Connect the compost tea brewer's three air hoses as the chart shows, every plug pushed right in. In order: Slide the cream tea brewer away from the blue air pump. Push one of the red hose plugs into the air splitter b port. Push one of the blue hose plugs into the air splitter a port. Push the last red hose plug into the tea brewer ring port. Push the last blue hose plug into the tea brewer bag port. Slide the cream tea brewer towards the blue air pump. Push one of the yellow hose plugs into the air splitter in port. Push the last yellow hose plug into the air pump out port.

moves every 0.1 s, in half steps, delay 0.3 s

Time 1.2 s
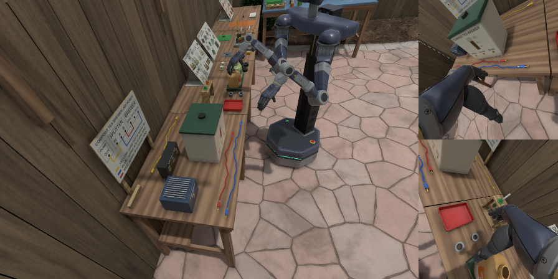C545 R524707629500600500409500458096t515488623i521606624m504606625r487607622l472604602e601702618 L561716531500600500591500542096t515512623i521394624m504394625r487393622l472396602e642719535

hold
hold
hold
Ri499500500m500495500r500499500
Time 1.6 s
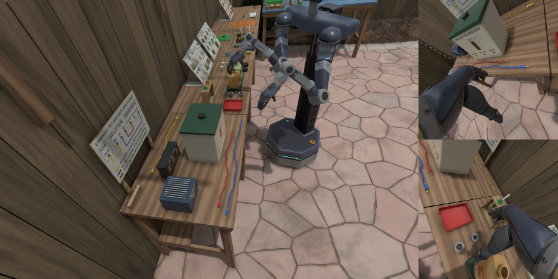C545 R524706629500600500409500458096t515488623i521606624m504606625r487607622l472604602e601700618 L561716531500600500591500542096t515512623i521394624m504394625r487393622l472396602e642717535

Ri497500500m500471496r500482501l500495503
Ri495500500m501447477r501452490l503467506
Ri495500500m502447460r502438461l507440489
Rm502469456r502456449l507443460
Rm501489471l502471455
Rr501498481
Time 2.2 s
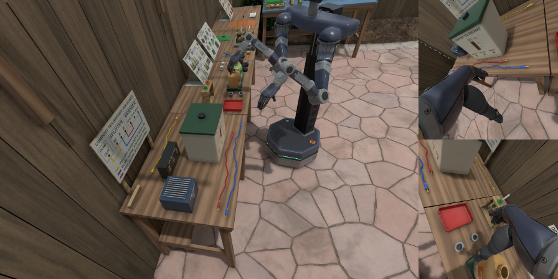C545 R524706629500600500409500458087t515488623i518605624m504575620r488584622l473594607e601700618 L561716531500600500591500542096t515512623i521394624m504394625r487393622l472396602e642717535

Rl501501489
Rm500500499r500500495l501500495
Lm500502500
Rr500500499l500500499 Li498500500m500519499r500511501l500502501
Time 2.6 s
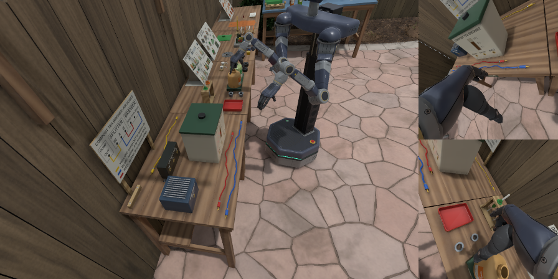C545 R524706629500600500409500458071t515488623i515605624m506543575r490540571l478539564e601700618 L561716531500600500591500542096t515512623i521394624m504394625r487393622l472396602e642717535

Li496500500m500544485r500542494l502524507
Li495500500m501555462r502563467l506554496
Lm502541456r503551448l507561468
Li498500500m502518469l505539455
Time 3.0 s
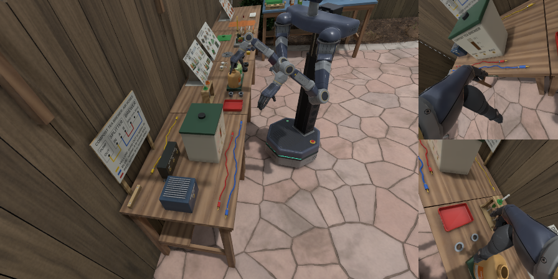C545 R524706629500600500409500458072t515488623i515605624m506543574r490540566l479539560e601700618 L561716531500600500591500542096t515512623i521394624m504399625r488396622l472396603e642717535

Lm501504487l501511465
Lm500501494l500499484
Lm500500496r500499495l500499494
R501498503 Lm500500497
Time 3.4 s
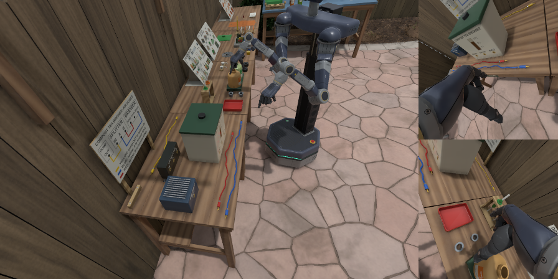C545 R524706629500600500409500458071t515488623i515605624m506543574r490540566l479539560e601700618 L561716531500600500591500542071t515512623i516396624m506456581r490460575l479462577e642717535

R497496505499502502500
R492490509500504504500e492506505
R486482515499506509500e484512511
R481476519497510512500e479518515
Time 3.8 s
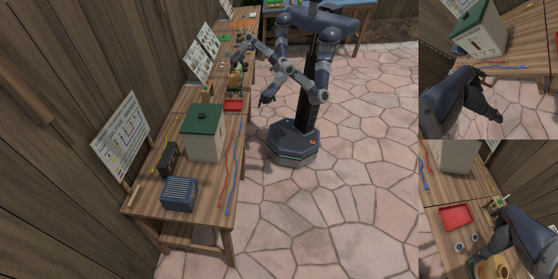C545 R524706629500600500409500458071t515488623i515605624m506543574r490540566l479539560e601700618 L561716531500600500591500542072t515512623i515394624m506456575r490460567l478461560e642717535

R477470523497512517500e473520521 L501498503
R473462526497514520500e468524525
R473458526496514521500e465528530
R474456527495514523500e463532538
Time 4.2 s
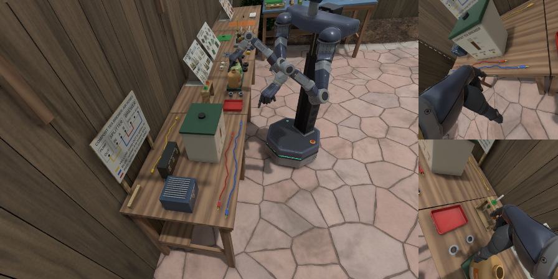C545 R519702632492600499407493464071t515488623i515605624m506543574r490540566l479539560e597704621 L561716531500600500591500542072t515512623i515394624m506456575r490460566l478461560e642717535

R476454525496512526500e463534545
R479454520496512526500e464538551
R484458514496510526500e465540558
R491466506496506526500e470542564
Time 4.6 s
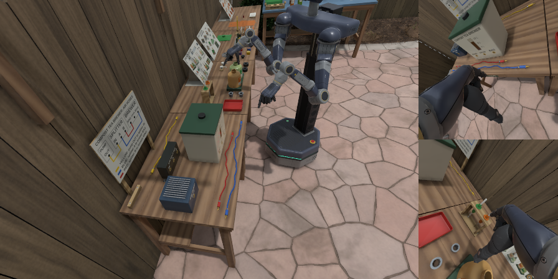C545 R513694637478598499406478473071t515488623i515605624m506543574r490540566l479539560e591708627 L561715531500600500591500542072t515512623i515394624m506456575r490460566l478461560e642717535

R498474499495502523500e475540569
R504484493493498519500e477538573
R509498485493494515500e485538575
R516514477495492509500e494536576
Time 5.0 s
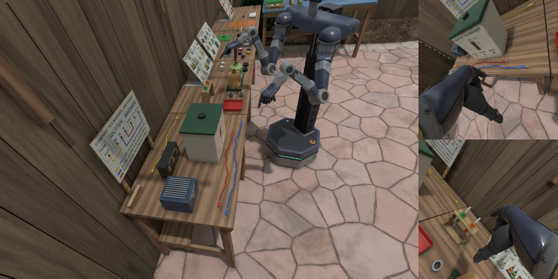C545 R509684639459591499411460481071t515488623i515605624m506543574r490540566l479539560e583717639 L561716531500600500591500542072t515512623i515394624m506456575r490460566l478461560e642717535

R523528470495488504500e498534576
R528544466495486497500e505532573
R531562465497484489500e511526570
R535574465497484482500e515522568
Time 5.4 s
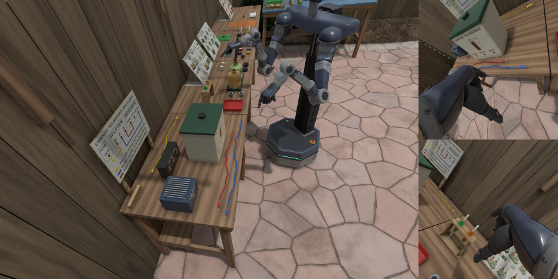C545 R510684635449586494416449480071t515488623i515605624m506543574r490540566l479539560e580725655 L561715531500600500591500542072t515512623i515394624m506456575r490460566l478461560e642716535

R543580468496484479500e519520561
R551582470496486476500e523520554
R556580473493486473500e526516549
R559576475493488470500e528512543
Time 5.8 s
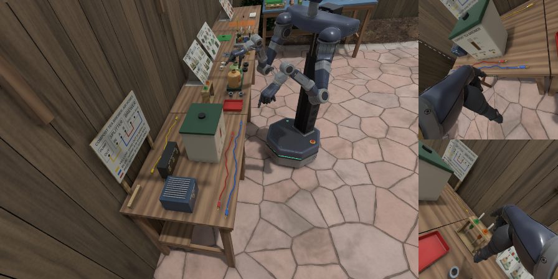C545 R517697627457589486416455471071t515488623i515605624m506543574r490540566l479539560e582732671 L561715531500600500591500542072t515512623i515394624m506456575r490460566l478461560e642716535

R563572477493490470500e528510535
R564566480494492471500e527510528
R560556483494492471500e526508523
R557546483493494473500e524506519
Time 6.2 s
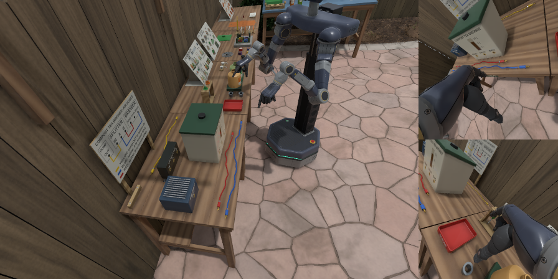C545 R530715620477595479411471464071t515488623i515605624m506543574r490540566l479539560e589736683 L561715531500600500591500542072t515512623i515394624m506456575r490460566l478461560e642717535

R553536486493496477500e520506517
R547528489494496480500e516504512
R538522491496496484500e512502507
R530516493497498486500e509502505
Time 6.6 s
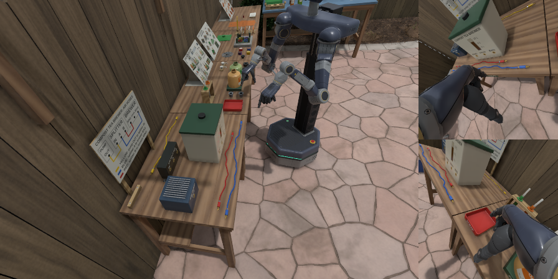C545 R544728615499596473409488460071t515488623i515605624m506543574r490540566l479539560e595738688 L561715531500600500591500542072t515512623i515394624m506456575r490460566l478461560e642716535

R521508496498498492500e504502505
R512504500e501500503
R504500500498500499500
hold
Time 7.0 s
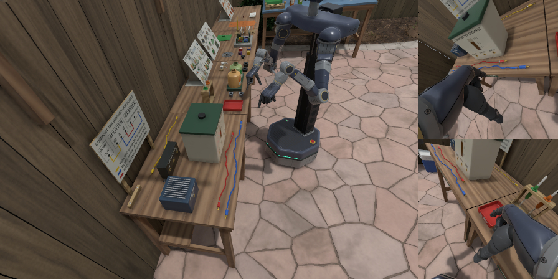C545 R553734612513594470409499458071t515488623i515605624m506543574r490540566l479539560e599739690 L561715531500600500591500542072t515512623i515394624m506456575r490460566l478461560e642717535

R501498503500500500500
hold
hold
R502500501 B501502500
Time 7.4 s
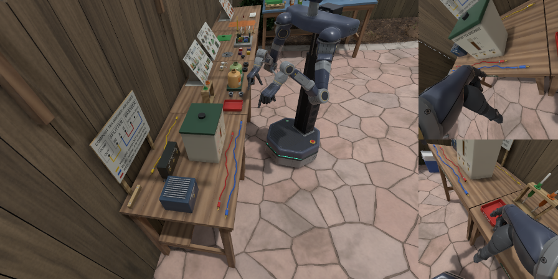C545 R555734612514594469409500458071t515488623i515605624m506543574r490540566l479539560e600739690 L561715531500600500591500542072t515512623i515394624m506456575r490460566l478461560e642717535

B504505500
B507509499
B510514499
B513518499
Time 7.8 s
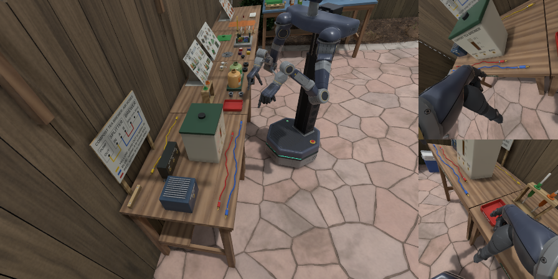C545 R555734612514594469409500458071t515488623i515605624m506543574r490540566l479539560e599739690 L561715531500600500591500542072t515512623i515394624m506456575r490460566l478461560e642717535

B516521498
B519525498
B522529498
B524532498
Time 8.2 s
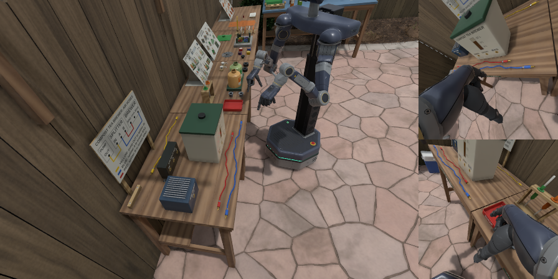C545 R553734605514594469409500458071t515488623i515605624m506543574r490540566l479539560e598739683 L559715525500600500591500542072t515512623i515394624m506456575r490460566l478461560e640717528

B526535498
B529538497
B532541497
B533544497
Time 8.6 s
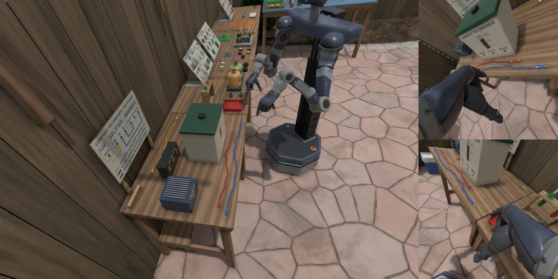C545 R549734591514594469409500459071t515488623i515605624m506543574r490540566l479539560e595739668 L555715510500600500591500541072t515512623i515394624m506456575r490460566l478461560e636717513

B535547497
B537549496
B539551496
B540553496
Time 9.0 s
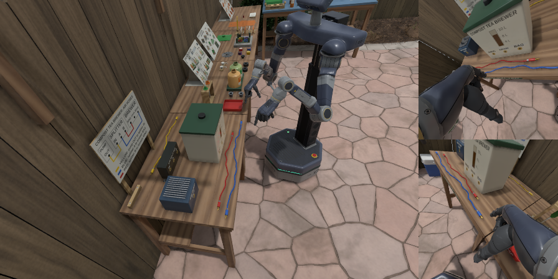C545 R544734569514594469408500460071t515488623i515605624m506543574r490540566l479539560e590739646 L549715488500600500591500540072t515512623i515394624m506456575r490460566l478461560e630717491

B541554496
B541555496
B542557496
B543558496
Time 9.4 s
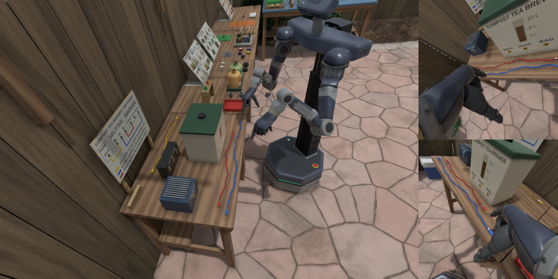C545 R537734542513594469408500461071t515488623i515605624m506543574r490540566l479539560e584739619 L541715462500600500592500539072t515512623i515394624m506456575r490460566l478461560e622717463

B544558496
B544558496
B544558496
B544557496
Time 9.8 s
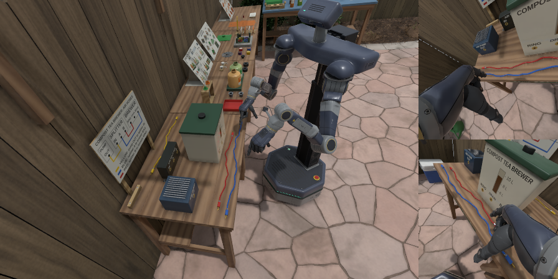C545 R528734509513594468407500462071t515488623i515605624m506543574r490540566l479539560e576739582 L531715429500600500593500538072t515512623i515394624m506456575r490460566l478461560e611717425

B543557496
B542556496
B541555496
B540553496
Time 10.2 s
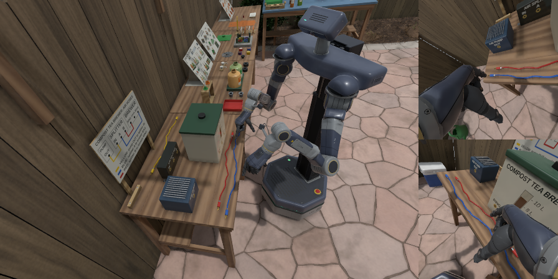C545 R520734483513594468407500463071t515488623i515605624m506543574r490540566l479539560e570739559 L523716402500600500593500537072t515512623i515394624m506456575r490460566l478461560e604717401

B539551496
B538550497
B536548497
B534545497
